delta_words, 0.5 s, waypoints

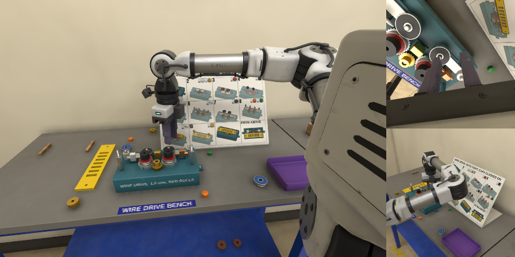R -75 306 513, 0 100 1, 37 -1 93, 30. Base. Camera 412, -1 47 88, 100 1 0

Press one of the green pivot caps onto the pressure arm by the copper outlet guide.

R right 51 down 4 away 20 ccw 43 B500500500
